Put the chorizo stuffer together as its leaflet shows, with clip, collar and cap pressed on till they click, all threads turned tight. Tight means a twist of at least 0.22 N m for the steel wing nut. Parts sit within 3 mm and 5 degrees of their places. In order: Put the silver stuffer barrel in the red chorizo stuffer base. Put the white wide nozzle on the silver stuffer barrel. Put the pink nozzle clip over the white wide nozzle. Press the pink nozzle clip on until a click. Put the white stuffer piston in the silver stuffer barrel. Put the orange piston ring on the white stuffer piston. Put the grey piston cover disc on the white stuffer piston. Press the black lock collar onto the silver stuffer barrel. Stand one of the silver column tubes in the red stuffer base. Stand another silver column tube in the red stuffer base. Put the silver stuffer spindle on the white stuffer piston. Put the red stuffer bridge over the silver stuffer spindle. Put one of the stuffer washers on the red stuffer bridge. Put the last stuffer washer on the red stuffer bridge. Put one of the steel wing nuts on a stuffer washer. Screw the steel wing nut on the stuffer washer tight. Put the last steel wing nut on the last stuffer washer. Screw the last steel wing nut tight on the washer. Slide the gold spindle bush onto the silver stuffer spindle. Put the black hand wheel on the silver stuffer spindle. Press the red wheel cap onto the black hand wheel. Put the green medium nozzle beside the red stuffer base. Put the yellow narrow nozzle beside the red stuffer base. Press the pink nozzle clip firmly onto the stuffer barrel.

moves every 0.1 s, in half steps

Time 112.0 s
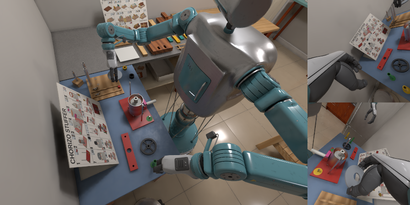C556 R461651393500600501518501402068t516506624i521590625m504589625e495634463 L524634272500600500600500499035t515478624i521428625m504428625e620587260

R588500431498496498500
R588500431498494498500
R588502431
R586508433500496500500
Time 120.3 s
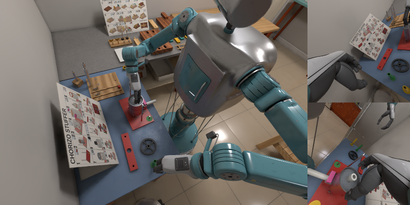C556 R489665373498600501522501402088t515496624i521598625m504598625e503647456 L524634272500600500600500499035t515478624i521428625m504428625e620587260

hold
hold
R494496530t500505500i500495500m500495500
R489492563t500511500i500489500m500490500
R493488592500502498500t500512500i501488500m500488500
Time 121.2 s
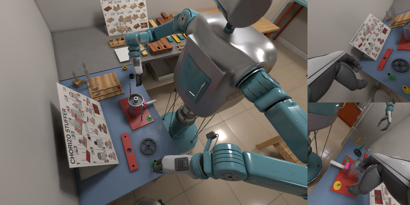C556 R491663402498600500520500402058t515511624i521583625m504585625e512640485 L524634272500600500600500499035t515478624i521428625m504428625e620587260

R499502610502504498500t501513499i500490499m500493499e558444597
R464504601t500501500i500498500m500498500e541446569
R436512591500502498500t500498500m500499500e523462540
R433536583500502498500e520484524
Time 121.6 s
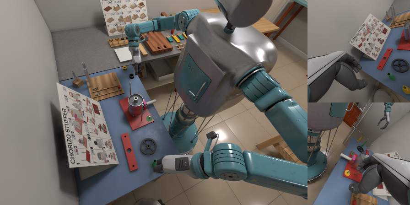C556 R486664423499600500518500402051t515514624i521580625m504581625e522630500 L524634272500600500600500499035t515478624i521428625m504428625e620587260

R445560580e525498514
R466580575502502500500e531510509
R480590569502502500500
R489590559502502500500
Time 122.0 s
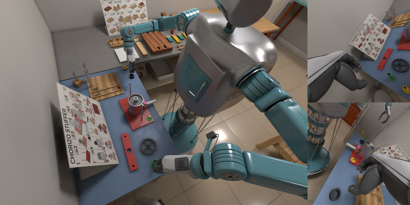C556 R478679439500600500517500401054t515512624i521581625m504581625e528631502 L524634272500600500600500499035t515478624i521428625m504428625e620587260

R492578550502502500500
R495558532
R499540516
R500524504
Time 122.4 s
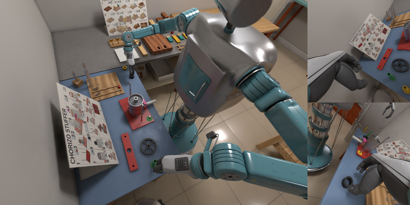C556 R476692446500600500516500401054t515512624i521581625m504581625e531635501 L524634272500600500600500499035t515478624i521428625m504428625e620587260

R500514500
hold
R500502500
hold
hold
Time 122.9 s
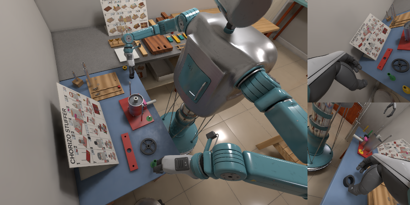C556 R476694446500600500516500401054t515512624i521581625m504581625e531635501 L524634272500600500600500499035t515478624i521428625m504428625e620587260

R500522500
R500544500
R500548500
R500536500
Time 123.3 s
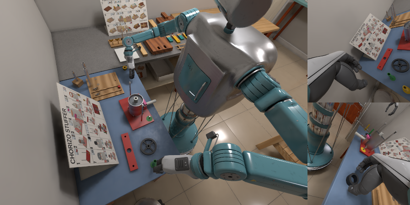C556 R476701446500600500516500401054t515512624i521581625m504581625e531638499 L524634272500600500600500499035t515478624i521428625m504428625e620587260

R500524500
R500514500498502500500
R498506500
R500502500500500500500
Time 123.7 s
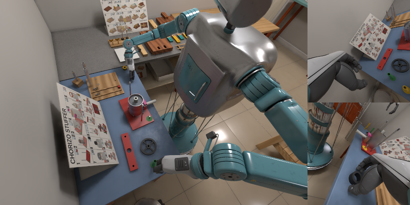C556 R476704446500600499515499401054t515512624i521581625m504581625e532640497 L524634272500600500600500499035t515478624i521428625m504428625e620587260

hold
hold
hold
Rt500506500i500494500m500495500
Rt500511500i500489500m500489500
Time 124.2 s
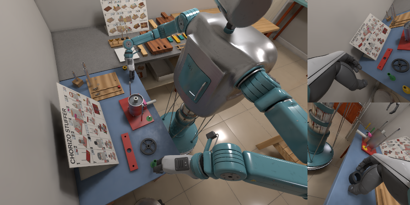C556 R476704446500600500515500401048t515515624i521578626m504578625e532640497 L524634272500600500600500499035t515478624i521428625m504428625e620587260

Rt500512500i500488500m500488500
Rt500511500i500488500m500488500
Rt500509500i500494500m500495500
Rt500505499i500496499m500499499
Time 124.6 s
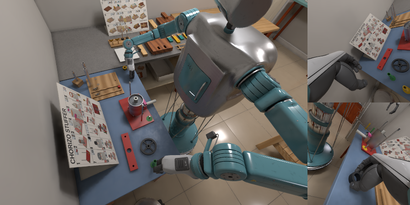C556 R476704446500600500515500401031t515522625i521568626m504569626e532640497 L524634272500600500600500499035t515478624i521428625m504428625e620587260

Rt502520494i499488496m500495497
Rt503532488i499480493m500490496
R500488500t504534487i499478492m500489496
R500466500t504535487i499475491m501486496
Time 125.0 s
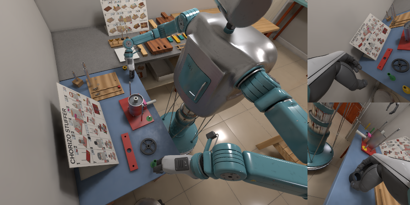C556 R476703446500600500515500401028t515525624i522568626m504568625e532640498 L524634272500600500600500499035t515478624i521428625m504428625e620587260

R498438500
R500412500t504535486
R500394498t504534487i497476491m500488495
R502388496t504531489i497478493m500489496
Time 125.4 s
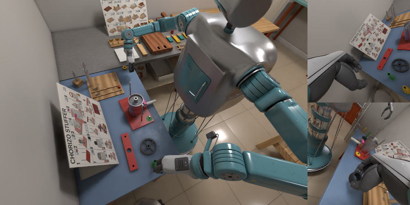C556 R476683446500600500515500401028t514525624i521568626m504568625e531632503 L524634272500600500600500499035t515478624i521428625m504428625e620587260

R511392483t504529490i498479493m500490496
R525402460t504528491i500480494
R539426437500498500500t504527491i500481494m501491497
R551456418t503526492i499482494
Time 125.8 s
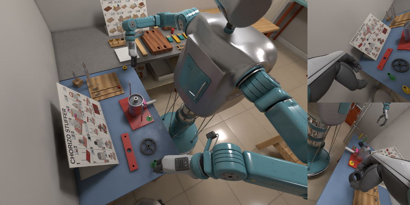C556 R482665436499600501516501401028t515524624i522568626m504567625e528625506 L524634272500600500600500499035t515478624i521428625m504428625e620587260

R554478404498496498500t503525492m501492497
R552490398t503524492
R545496393498496500500e454538452
R533498388t503527492m500491497e448562428
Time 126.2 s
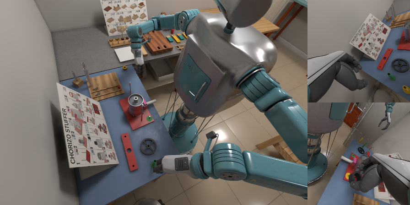C556 R493663415500600501519501402029t515524624i522567626m504567625e520628500 L524634272500600500600500499035t515478624i521428625m504428625e620587260

R519496385498498500500t504531489i499480493m500490496e443568405
R505496384498496500500t504532488i498479492e443562391
R493496383e445550383
R485496384i499478492e450536380
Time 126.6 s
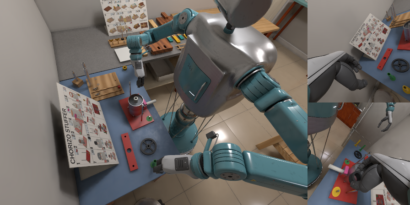C556 R493663391500600500520500402028t515524624i520568625m503567625e508641478 L524634272500600500600500499035t515478624i521428625m504428625e620587260

R481494392498498500500t504533488m501489496
R482496404498496500500
R486500427
R492506455t504531489m501490497
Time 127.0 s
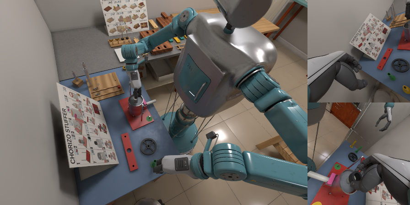C556 R490662372501600500522500403028t515524624i523567625m504567625e501644457 L524634272500600500600500499035t515478624i521428625m504428625e620587260

R496510480
R498512494t504530490i497479493
R498510500
hold
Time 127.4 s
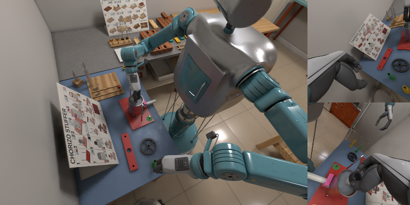C556 R489664371500600500522500403028t515524624i521568625m504567625e501645455 L524634272500600500600500499035t515478624i521428625m504428625e620587260

hold
R500500500t503529490i499480493m501490496
hold
hold
R500502498
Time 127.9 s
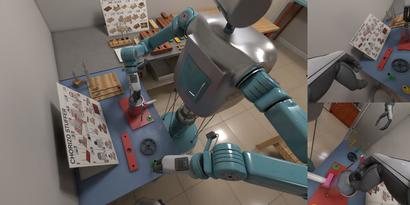C556 R489664371500600500522500402028t515524624i520568625m504567625e501645456 L524634272500600500600500499035t515478624i521428625m504428625e620587260

R500506498
R500508498
R500508500
R500508500
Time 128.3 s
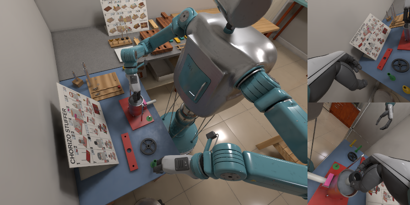C556 R489666370500600499522499402028t515524624i520568625m504567625e502646455 L524634272500600500600500499035t515478624i521428625m504428625e620587260

R500506500
R500506500
hold
R500504500
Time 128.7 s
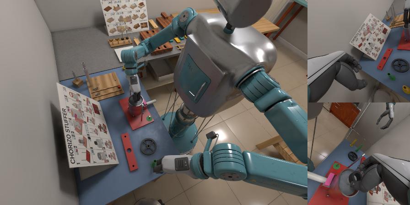C556 R489667370500600500522499402028t515524624i520568625m504567625e502646456 L524634272500600500600500499035t515478624i521428625m504428625e620587260

R500506500
R500508500
R500510500
R500512500
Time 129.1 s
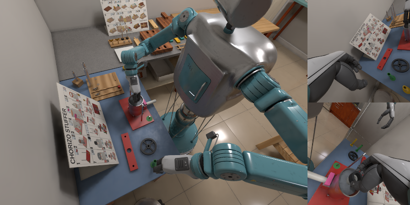C556 R489669370500600500522499403028t515524624i520568625m504567625e503646456 L524634272500600500600500499035t515478624i521428625m504428625e620587260

R500512500
R500512500
R500512500
R500510500
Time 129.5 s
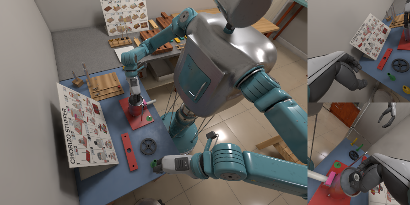C556 R489671370501600500522500402028t515524624i520568625m504567625e503647456 L524634272500600500600500499035t515478624i521428625m504428625e620587260

R500510500
R500512500
R500512500
R500510500
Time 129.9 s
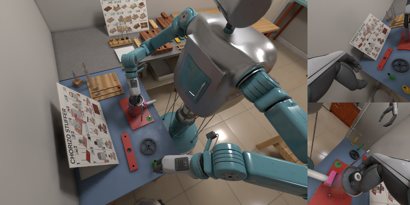C556 R489673370500600500522499402028t515524624i520568625m504567625e504648457 L524634272500600500600500499035t515478624i521428625m504428625e620587260

R500510500t502530490i500479493
hold
R500502500
hold
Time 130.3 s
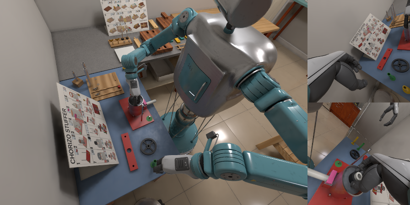C556 R489675370500600500522499402028t515524624i522567625m504567625e505648457 L524634272500600500600500499035t515478624i521428625m504428625e620587260

hold
R500504500
R500508500
R500512500
R500516500
R500518500502500500500
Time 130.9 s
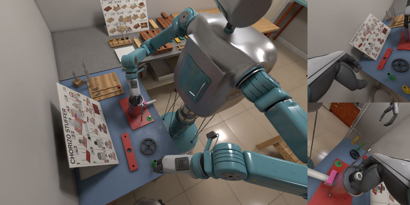C556 R489675370500600499522499402028t515524624i522567625m504567625e505648457 L525634272500600500600500499035t515478624i521428625m504428625e620587260

R500522502
R500526502
R500528502t504532489i498479493m500490497
R500530502
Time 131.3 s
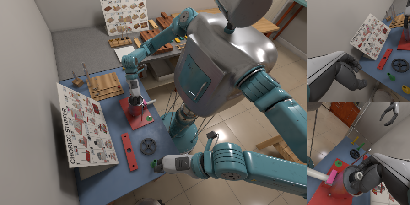C556 R489675370500600499522499402028t514524624i522567625m504566625e505648457 L525634272500600500600500499035t515478624i521428625m504428625e620587260

R500534502t504534487i498478492m500489496
R498502500500500500500t504535487i499477492
R498500500502500498500
hold
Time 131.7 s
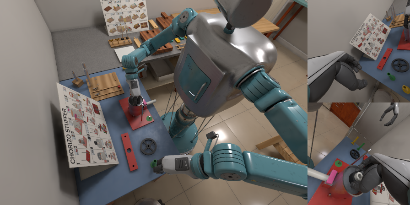C556 R489675370500600499522499403028t514524624i522567625m503566625e505648457 L524635272500600500600500499035t515478624i521428625m504428625e620587260

R500504500500500500500
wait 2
R500504502
Rt505534488i498478492
R500502502
hold
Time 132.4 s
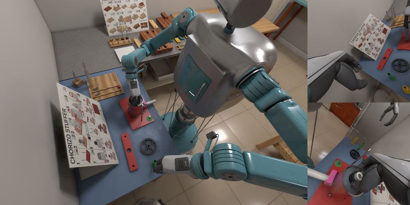C556 R489675370500600499522499402028t514524624i522567625m503566625e505648457 L524634272500600500600500499035t515478624i521428625m504428625e620587260

Rt505533488
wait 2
Rt502517496i499489497m501495498
Rt499500500i500499500m500499500
Rt500499500i500501500m500501500
Rt500499500i500501500m500501500
Rt500499500i500502500m500502500
Rt500498500i500502500m500502500
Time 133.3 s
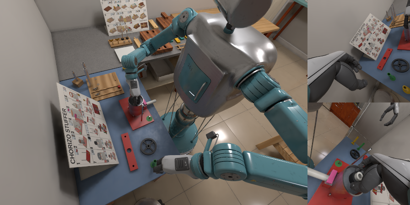C556 R489675370500600499522499403033t514521624i522569626m503569625e505648457 L524634272500600500600500499035t515478624i521428625m504428625e620587260

R500502500t501493500i499509500m500509500
Rt501495500i499508500m500509500
Ri499505500m501506500
Rm501505501
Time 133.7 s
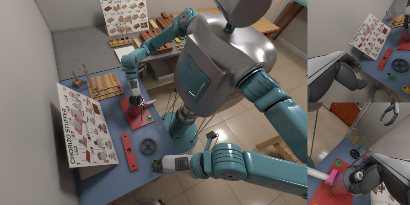C556 R489675371500600499522499402045t514516624i521577626m504575624e505648457 L524634272500600500600500499035t515478624i521428625m504428625e620587260

R500494498m501505501
R500482498m500505501
R496470500
R490466503502502500500m500499500
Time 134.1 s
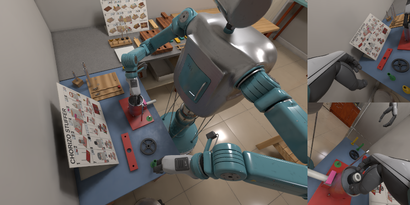C556 R489673370500600499522499403048t515516624i521577626m504579625e504647457 L524634272500600500600500499035t515478624i521428625m504428625e620587260

R488472503502504500500m500498500
R492486501
hold
hold
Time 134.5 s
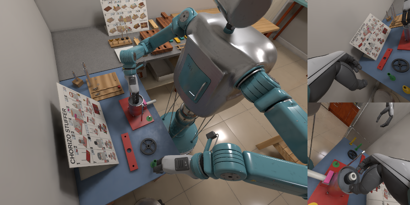C556 R487668371500600500521500402047t515516624i521577626m504578625e502646456 L524634272500600500600500499035t515478624i521428625m504428625e620587260

hold
Rt500498501i500504501m500501500
Rt500489501i501512501m500509501
Rt500480500i502522500m501519501
Rt501477498i502522498m502524500
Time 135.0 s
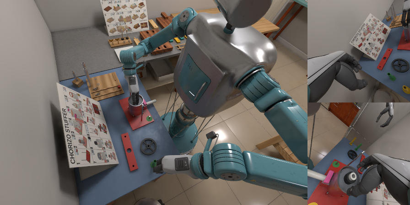C556 R487668371500600500521500402078t514501625i523596627m505592627e502646456 L524634272500600500600500499035t515478624i521428625m504428625e620587260

Rt501483498i501513498m502519499
Ri501506498
hold
Rt500499500
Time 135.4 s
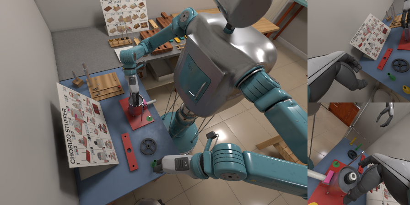C556 R487668371500600500521500402096t515488623i524603625m506606626e502646456 L524634272500600500600500499035t515478624i521428625m504428625e620587260

R500496500t500506501i500498500m500498499
R500472500t500511501i500493500m500492500
R498442502t500513501i500491500m500488500
R489416507502502500500t500511501i500493499m500488500
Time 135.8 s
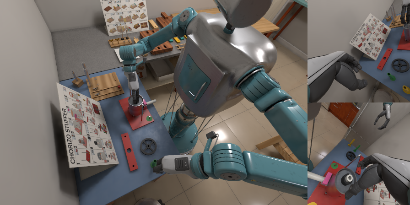C556 R487660371500600500520500402079t515500626i523593626m506596625e500644455 L524634272500600500600500499035t515478624i521428625m504428625e620587260

R475406514502508500500i500492499m500488500
R445428532500516498500t500504499i500490500m500488500
R418462548500524498500t500507499i500489500m500488500
R401486556500528500500t500509499i500489500m500488500
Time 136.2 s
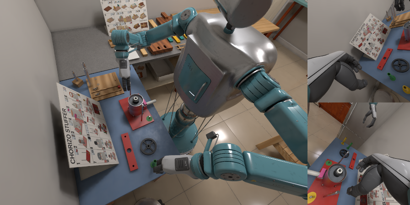C556 R474647379501600501507501400058t515508625i523581626m506581625e494636457 L524634272500600500600500499035t515478624i521428625m504428625e620587260

R399496558500530500500t500509500i500489500m500489500
R399500558500530500500t500511500i500495500m500495500
R399502558500530500500t500506500m500499500
R399500558502530502500t500507499i500495499m500495499
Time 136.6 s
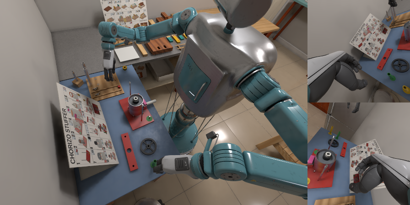C556 R453648391501600500486500401040t515519624i523574626m506574625e493632463 L524634272500600500600500499035t515478624i521428625m504428625e620587260

R399500558502530502500t499500500i500497500m500498500
R399500558500530502500t500501500i500499500m500499500
R397500558500530502500t501513498i500494499m500495499
R397500558500530502500t500502500i501500500m500501500
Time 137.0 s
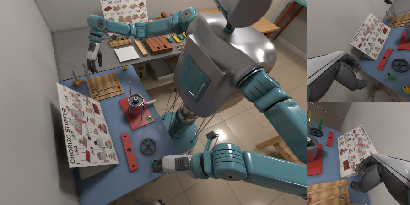C556 R431647403501600500465500406028t516526624i524568625m506569625e490627465 L524634272500600500600500499035t515478624i521428625m504428625e620587260

R399500558502532502500t500499500i500501500m500501500
R399500558502532502500
R403504554500528502500
R429530538500520502500
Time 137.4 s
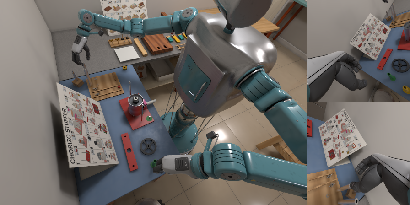C556 R411648415501600499446500416034t515522624i524571625m506571625e486620461 L524634272500600500600500499035t515478624i521428625m504428625e620587260

R458554523502512502500
R483554509502506502500
R494538502
R500524500
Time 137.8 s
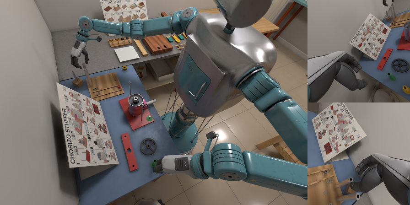C556 R408658417501600500443500418034t515522624i524571625m506571625e486621458 L524634272500600500600500499035t515478624i521428625m504428625e620587260

R500516500
hold
hold
hold
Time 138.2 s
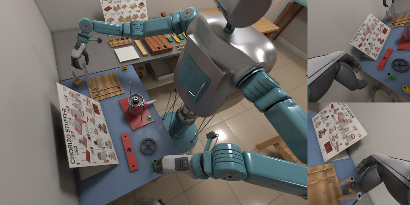C556 R408659417501600500443500418034t515522624i524571625m506571625e486621458 L524634272500600500600500499035t515478624i521428625m504428625e620587260

R500524500
R500546500
R502550498
R500536498
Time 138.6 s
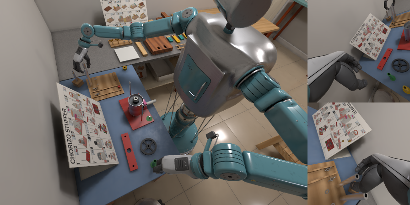C556 R408667417501600500443500418034t515522624i524571625m506571625e487624457 L524634272500600500600500499035t515478624i521428625m504428625e620587260

R500522500
R500514500
hold
hold
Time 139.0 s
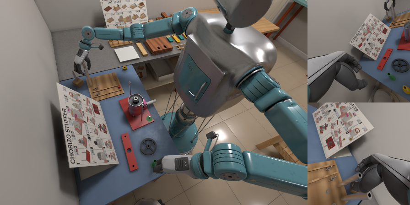C556 R408670417501600500443500418034t515522624i524571625m506571625e487625457 L524634272500600500600500499035t515478624i521428625m504428625e620587260

R500500500
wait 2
Rt500505500i500495500m500495500
Rt500510500i500490500m500490500
Rt500511500i500489500m500489500
Rt500510500i500495500m500495500
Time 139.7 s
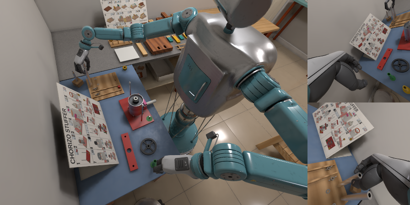C556 R408670417501600500443500418015t515532624i524561625m506561625e487625457 L524634272500600500600500499035t515478624i521428625m504428625e620587260

Rt500502500i500495500m500495500
Rt500498500i500499500m500499500
Rt500505498i499496499m500496498
Rt501514495i499494497m500494497
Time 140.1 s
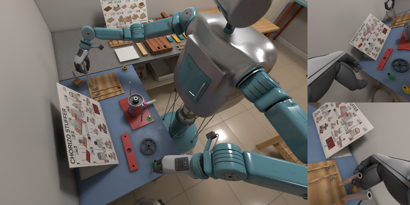C556 R408670417501600500443500418011t515533624i523559625m506559625e487625457 L524634272500600500600500499035t515478624i521428625m504428625e620587260

Rt502518494i499492497m499493497
Rm499493497
R500490500i498492498m499492497
R500474500i498491497
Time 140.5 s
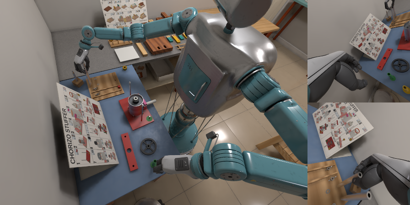C556 R408669417500600500443500418008t516535623i524559625m506558625e487625457 L524634272500600500600500499035t515478624i521428625m504428625e620587260

R500452500t501516495i498490497
R500432500
R511424493
R532426478
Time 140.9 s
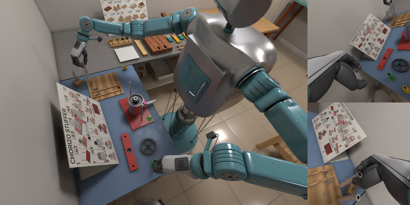C556 R409655416500600500443500418008t515535624i524558625m505558625e486621459 L524634272500600500600500499035t515478624i521428625m504428625e620587260

R557438462
R577452446t502514495i498491497
R587462437498498498500
R592464433m500494497
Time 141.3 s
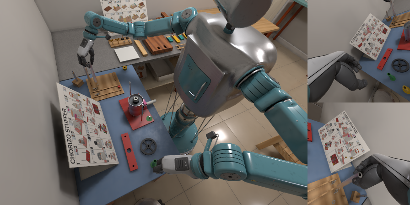C556 R425645404500600500443500418008t515535624i524558626m505558625e489625463 L524634272500600500600500499035t515478624i521428625m504428625e620587260

R594464433498498500500t502513495
R594464433
R594464433498496498500
R592464433
